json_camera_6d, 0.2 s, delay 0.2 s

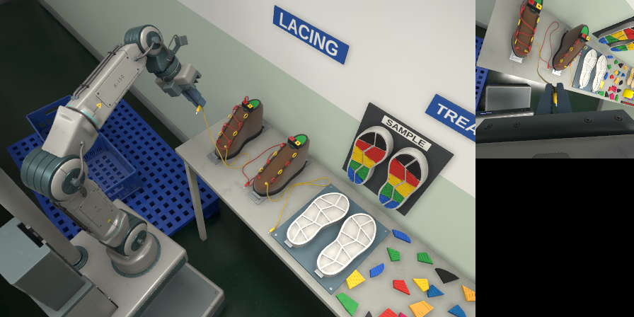R -108 -157 958, 50 51 70, 81 2 -59, 7. Camera 1034, 0 -61 -79
{"arm": {"position": [-0.108, -0.157, 0.958], "rotation": [0.318, -0.858, 0.403, 0.806, 0.020, -0.592], "gripper": 0.007}}

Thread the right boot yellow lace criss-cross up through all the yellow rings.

{"arm": {"position": [-0.153, -0.246, 0.894], "rotation": [0.279, -0.949, 0.148, 0.737, 0.113, -0.667], "gripper": 0.000}}
